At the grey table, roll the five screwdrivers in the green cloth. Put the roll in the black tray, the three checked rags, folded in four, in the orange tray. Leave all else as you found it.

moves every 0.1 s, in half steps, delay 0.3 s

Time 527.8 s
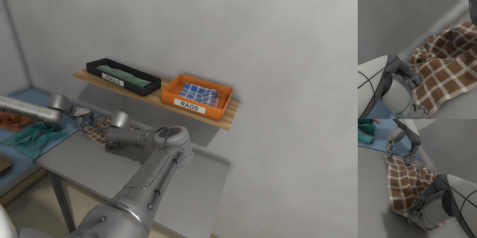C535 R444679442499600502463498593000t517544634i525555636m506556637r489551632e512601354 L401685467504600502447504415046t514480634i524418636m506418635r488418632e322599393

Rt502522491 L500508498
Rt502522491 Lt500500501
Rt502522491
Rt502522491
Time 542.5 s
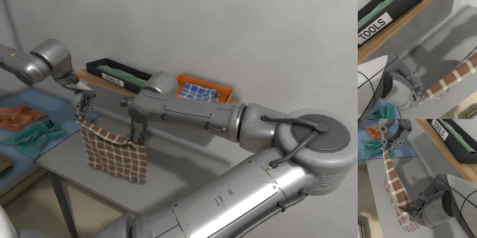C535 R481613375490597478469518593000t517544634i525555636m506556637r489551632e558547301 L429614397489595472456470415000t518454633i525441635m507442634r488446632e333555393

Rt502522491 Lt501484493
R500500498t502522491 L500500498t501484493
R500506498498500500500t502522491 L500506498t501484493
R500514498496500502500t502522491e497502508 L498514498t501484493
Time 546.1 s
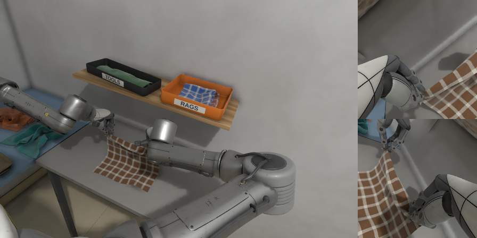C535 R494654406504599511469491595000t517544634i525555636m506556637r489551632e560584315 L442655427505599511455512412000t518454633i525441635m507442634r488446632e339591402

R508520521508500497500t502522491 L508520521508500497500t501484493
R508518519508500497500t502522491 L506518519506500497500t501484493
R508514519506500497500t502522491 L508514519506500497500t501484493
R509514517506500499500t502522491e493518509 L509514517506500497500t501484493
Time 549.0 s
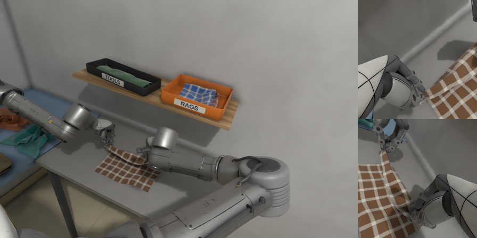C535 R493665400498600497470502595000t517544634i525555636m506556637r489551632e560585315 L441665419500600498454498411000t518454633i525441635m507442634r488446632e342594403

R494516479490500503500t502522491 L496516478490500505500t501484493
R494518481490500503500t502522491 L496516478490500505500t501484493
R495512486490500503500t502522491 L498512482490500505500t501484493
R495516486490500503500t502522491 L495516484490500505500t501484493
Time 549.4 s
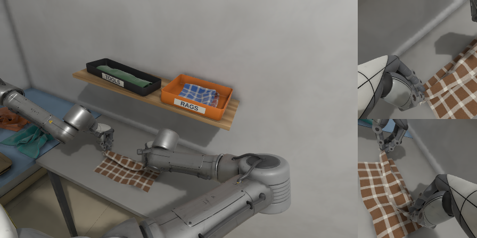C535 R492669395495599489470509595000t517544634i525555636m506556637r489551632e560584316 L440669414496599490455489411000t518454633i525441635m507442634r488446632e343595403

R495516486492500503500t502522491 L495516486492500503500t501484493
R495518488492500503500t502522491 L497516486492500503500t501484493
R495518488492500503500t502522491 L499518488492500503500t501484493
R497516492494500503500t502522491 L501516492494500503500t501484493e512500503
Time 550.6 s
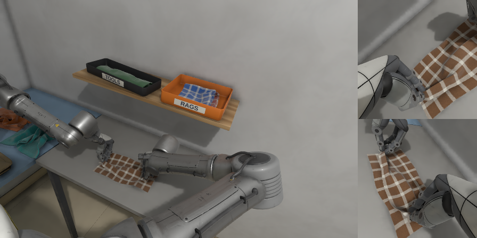C535 R490679390489596475469521593000t517544634i525555636m506556637r489551632e557586320 L439679408490596475456473414000t518454633i525441635m507442634r488446632e346598403

Rt502521492i497487495m500493496r500501500 L498498498t501485494i498511496m500503499
Rt500507496i499499499m501503498r500510501 L498496498t499497498i499502498m500496500r500492501
R498496496t497486499i500517501m500513498r500525501 L498496496t497514501i499487500m500484501r500481501
R499496494t496475500i499525500m500525500r500528500 L498494496t496524502i500480500m500480501r500477500
R501494494t496473501m500522501r500518499 L496494496t496524502i500480500m500483501
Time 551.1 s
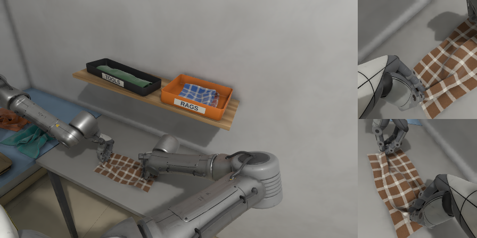C535 R490679390489596475469521593000t517544634i526555636m506557637r489552632e557586320 L439679408490596475456473414000t518454633i526441636m507442634r488446632e347598403

Rt497485500i499515498m500514500r500511499 L496494496t498513500i500490500r500491499
R498494496i500506499 L499496494t499504500
R499494494 L499496494
R499494494 L499494494
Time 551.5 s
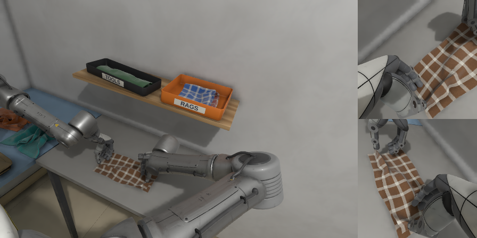C535 R490678390489596475469521593044t514520634i525579636m507581636r489580632e558586319 L439678408490596475456473414039t514476634i525421635m507422635r488422632e346597403

R498490496502498500500 L496488496502500500500
R496484496506496499500 L496482496504500498500
R496476496510494497500 L494476495506500497500
R496472496512492497500 L495472494508500497500
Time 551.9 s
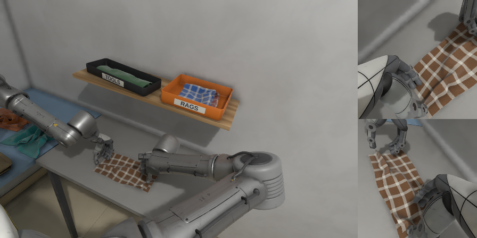C535 R490677389489596475469521593050t513518634i525583635m507583635r489584632e558585318 L439677407490596475456473414042t514478634i525420635m507420635r488420631e346597403

R496472496512490497500 L495472494510500497500
R494474495510490497500 L495472494510500497500
R494472497510490497500 L492472495508500497500
R496472498512490499500 L494472495508500497500
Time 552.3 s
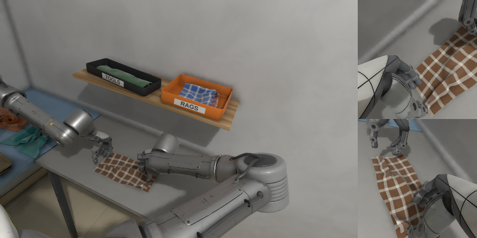C535 R490673389492598481464515592050t513517634i525583635m507583635r489584632e560584316 L438673406492598480456479413042t514478634i525420635m507420635r488420631e343595403

R496478498510492499500 L494478495506500497500
R498486496506496499500 L496484496504500498500
R498492498
hold
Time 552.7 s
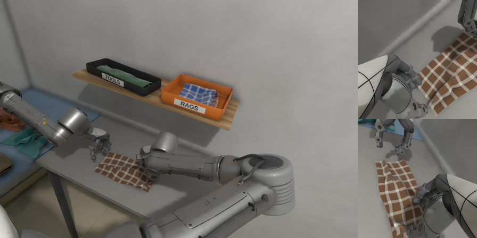C535 R489667389495599489458508590050t513517634i525583635m507583635r489584632e561583313 L437667406494599487455486412042t514478634i525420635m507420635r488420631e341594402

hold
hold
R498498498502496500500 L490496499
R494498499504490500500 L478492502502502498500e477488492
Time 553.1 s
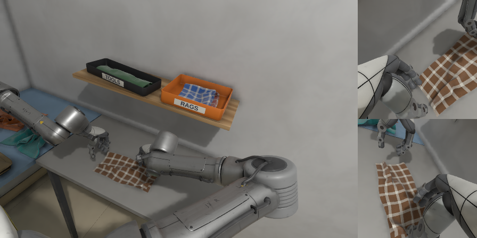C535 R489666389496599490457507590050t513518634i525583635m507583635r489584632e561582313 L436666406495599488455487412042t514478634i525420635m507420635r488420631e340593402

R490500501504486500500 L463488507
R488500503506482501500 L453484510502502498500
R486502503506482501500 L449486512502502500500
R486500505508480501500 L451482512502502500500
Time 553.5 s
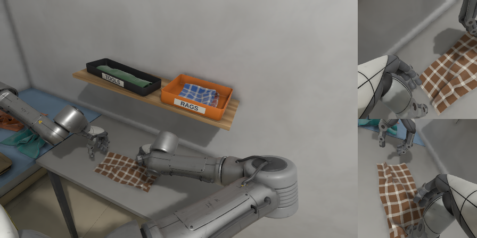C535 R488666389496600492453505588050t513518634i525583635m507583635r489584632e561582314 L434665407495599489454488412042t514478634i525420635m507420635r488420631e336591401

R483502507506478501500 L451482510502502498500
R481506508506478501500 L451484510502502498500
R475508512504476500500e473482538 L453484510502502498500
R471512512504474500500e468476541 L455484510502504500500
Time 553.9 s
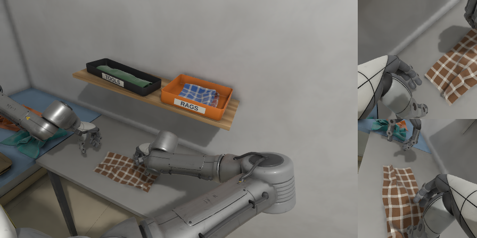C535 R485667391497600496442501581050t513518634i525583635m507583635r489584632e560581316 L424662409496599490453489412042t514478634i525420635m507420635r488420631e325587396

R471512515504474500500 L459484508502504500500e464476475
R469512513504474500500 L463484507e468474477
R469510513504472500500 L465482505502502498500
R471512514504472500500e447466552 L463484505
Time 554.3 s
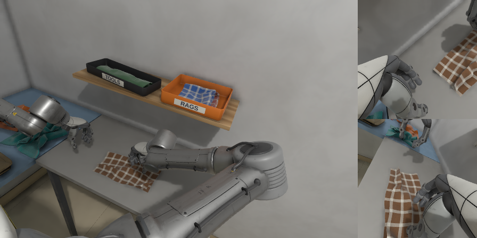C535 R480669394497600498428499569050t513518634i525583635m507583635r489584632e554577323 L414659412496600491451491413042t514478634i525420635m507420635r488420631e315583390

R471512515504474500500e454486544 L463486505500504500500
R471514514504476500500e465506535 L465484507500504500500
R473514510504478500500e480526524 L465484507502504500500
R477516506502480500500e490546517 L465484505
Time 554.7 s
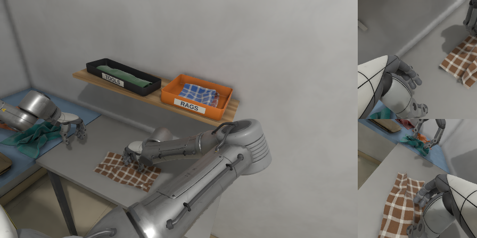C535 R474672397497600500416497554050t513518634i525583635m507583635r489584632e545571333 L407656414497600493450492414042t514478634i525420635m507420635r488420631e308578384

R484518505500486500500e495546512 L466484503502502498500
R488518503500490500500e495544510 L465484505502504498500
R492514501500494500500 L472486504
R494510499502496500500 L480490502
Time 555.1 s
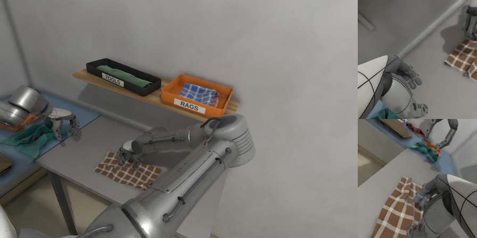C535 R469675400496600501409496541050t513518634i525583635m507583635r489584632e542577337 L399653415497600493447493415042t514478634i525420635m507420635r488420631e302574378

R498506498
L498496498
hold
hold
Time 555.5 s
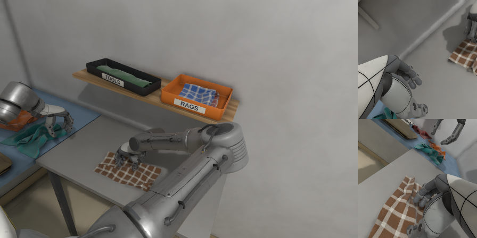C535 R467679401496600501407496537050t513518634i525583635m507583635r489584632e541581338 L394651417498600494446494416042t514478634i525420635m507420635r488420631e299572373

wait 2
R500500498
R500506498
R500512498
R500514496
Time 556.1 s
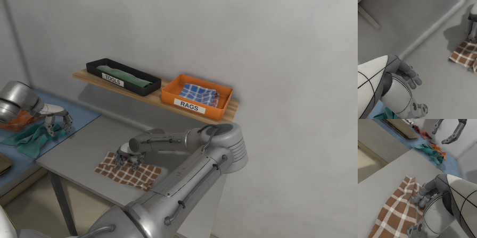C535 R467679401496600501407496537050t513518634i525583635m507583635r489584632e541581338 L394651417498600494446494416042t514478634i525420635m507420635r488420631e299572373

R500516496
R500516498
R500514498
R500510498500500500500
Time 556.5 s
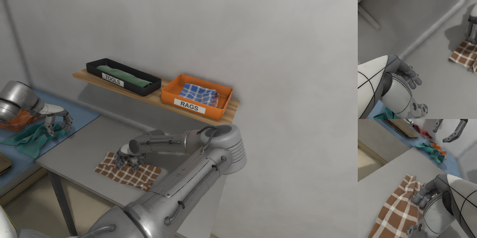C535 R467682401496600501407496537050t513518634i525583635m507583635r489584632e541584338 L394651417498600494446494416042t514478634i525420635m507420635r488420631e299572373

R500508496
R500506496
R500506496
R500508496
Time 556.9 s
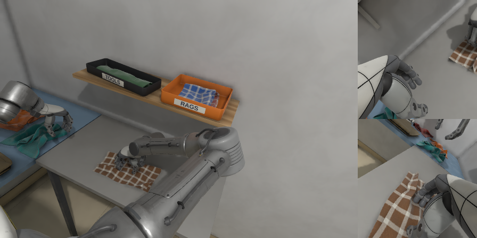C535 R467684401496600501407496537050t513518634i525583635m507583635r489584632e540586339 L394651417498600494446494416042t514478634i525420635m507420635r488420631e299572373

Rt500501501
hold
hold
Rt501503500i500497500m500497500r500496500
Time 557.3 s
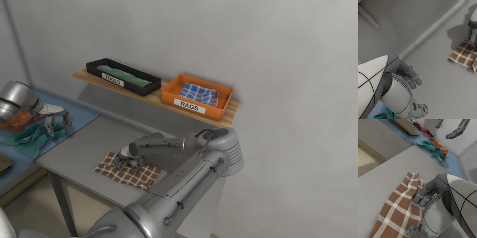C535 R467685401497600501407497537050t513517634i525583635m507583635r489584632e540586339 L394651416498600494446494416042t514478634i525420635m507420635r488420631e299572373

R503508494t501505500i500495500m500495500r500495500
R505508494i500495500m500495500r500494500
R507508493t501505500i500495500m500495500r500494500
R507508493t501505500i500495500m500495500r500494500
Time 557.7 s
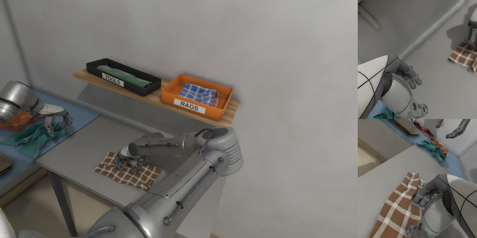C535 R467685401497600501407497537048t513518634i525582635m506582635r489582632e540585339 L394651416498600494446494416042t514478634i525420635m507420635r488420631e299572373

R507508493t501504500i500495500m500495500r500494500
R507508493t501504500i500495500m500495500r500494500
R507508491t501504500i500495500m500495500r500494500
R507508491i500495500m500495500r500494500
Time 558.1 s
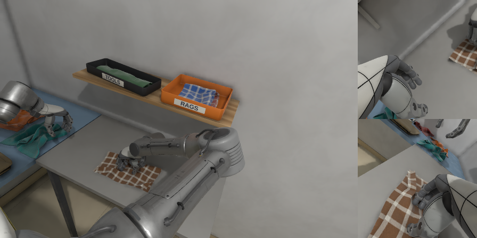C535 R468685401497600501407497537037t514522634i525575635m506575635r489575632e541586338 L394651417498600494446494416042t514478634i525420635m507420635r488420631e299572373

R505508490t500503500i500495500m500495500r500494500
R507506491t500503501i500495500m500495500r500494500
R507506491i500494500m500495500r500494499
R507508493t500503501i500494500m500495500r500494499
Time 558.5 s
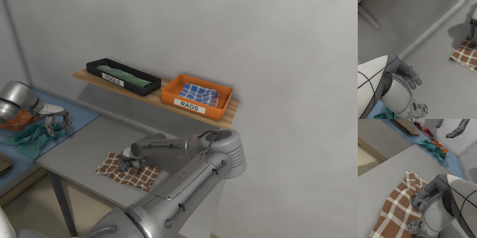C535 R470685401497600501407497537024t515528634i525569636m506568635r489566632e542586337 L394651417498600494446494416042t514478634i525420635m507420635r488420631e299572373

R507508493t501504501i500494500m500495500r500494500
R507508493t501504501i499494500m500495500
R507508491t501504500i499493500m500495500r500495500
R507508491t501505500i500493499m500494500r500494500e500510498
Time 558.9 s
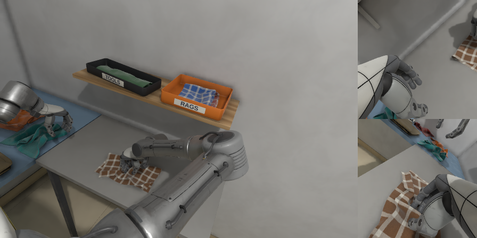C535 R471685400497600501407497537014t516532634i525563636m506563635r489559631e543586336 L394651417498600494446494416042t514478634i525420635m507420635r488420631e299572373

R507508493t501506500i500492498m500494500e502506500
R507508493i500493498m500494499
R507508493t500502499i499497499m500497499
Rt501510497i498494498m500496498
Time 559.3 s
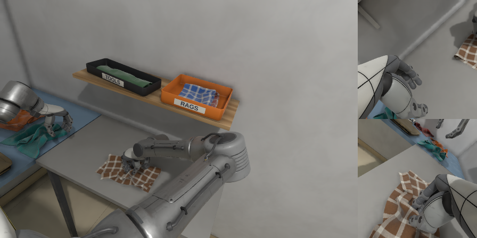C535 R472684399497600501407496537001t516538635i525555636m507556636r489552632e544586335 L394651417498600494446494416042t514478634i525420635m507420635r488420631e299572373

Rt502518494i497490497m499493497
Rt503524491i496487495m499492496
Rt503524491
R502508496t503524491
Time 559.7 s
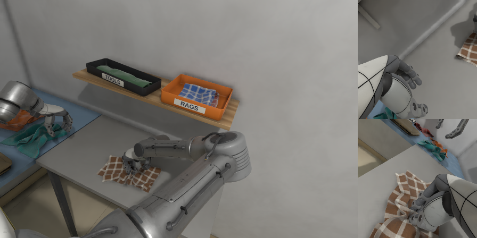C535 R472684399496600501407496537000t517539635i525554636m507555636r489551632e544586335 L394651417498600494446494416042t514478634i525420635m507420635r488420631e299572373

Rt503524491i499487495
Rt503523491
Rt503523491
Rt503524491m500491496
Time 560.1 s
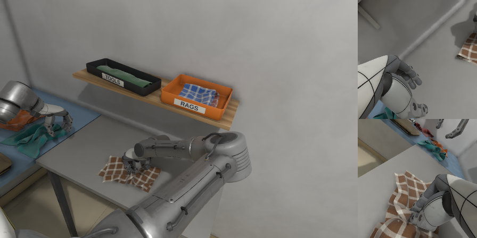C535 R473684399496600501407496537000t517540635i523553635m506555636r489551632e544586335 L394651416498600494446494416042t514478634i525420635m507420635r488420631e299572373

Rt503523491
R500504496t503523491i494489495
R500500496t503524491
R500496496t503523491
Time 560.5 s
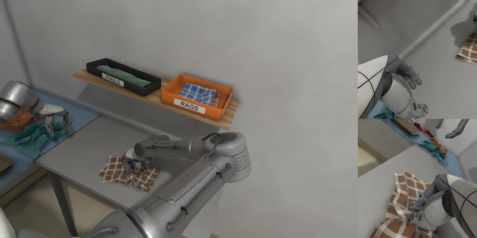C535 R473685399496600501407496537000t517540634i527552635m507554636r489551632e544586335 L394651417498600494446494416042t514478634i525420635m507420635r488420631e299572373

R498488496t503523491i497487494
R496478496t502523491
R496470496t502523491
R495466494t502523491
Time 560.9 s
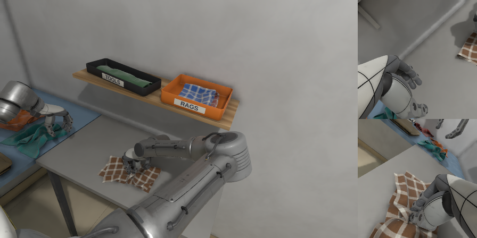C535 R472684399496600501407496537000t517541634i524554636m508554636r489551632e544585335 L394651417498600494446494416042t514478634i525420635m507420635r488420631e299572373

R495462494t502523491
R493460493t502523491
R493460493t502523491e496474502
R495466494t502523491e496478502
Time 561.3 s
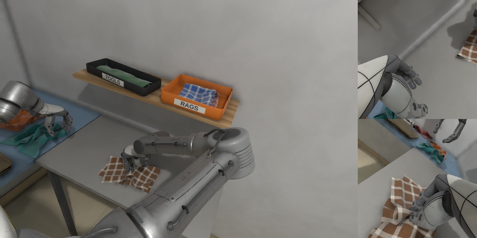C535 R471677398496600501407496537000t517541634i525554636m508554636r489551632e545580334 L394651417498600494446494416042t514478634i525420635m507420635r488420631e299572373

R496474496t502523491
R498488496t502523491
Rt502523491
R500498496t502523491
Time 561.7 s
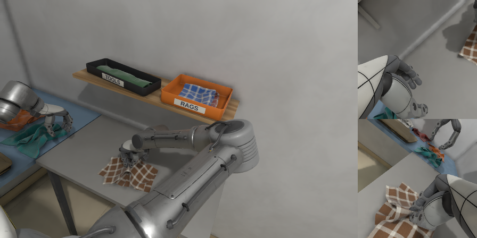C535 R470671398496600501407496537000t517541634i525554636m508554636r489551632e545575333 L394651417498600494446494416042t514478634i525420635m507420635r488420631e299572373

Rt502523491
Rt502523491
Rt502523491
R500502498t502523491
R502506498t502523491
R504512498t502523491
